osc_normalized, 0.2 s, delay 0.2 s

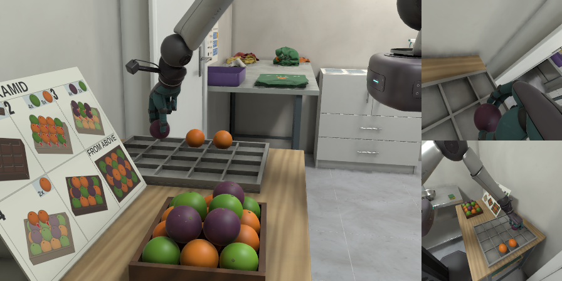R 655 -173 928, 0 0 -100, 54 -84 0, 47, tips 15 16 124, 24 77 125, 6 78 125, -10 40 59, -21 39 54. Base. Camera 306 929 1205, 18 -95 -27, -98 -19 1

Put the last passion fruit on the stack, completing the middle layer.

[-0.002, 0.002, 0.004, 0.000, 0.000, 0.000, 0.34, 0.000, 0.000, 0.000, 0.000, 0.000, 0.000, 0.000, 0.000, 0.000, 0.000, 0.000, 0.000, -0.003, 0.006, -0.011, 0.000, 0.000, 0.000]
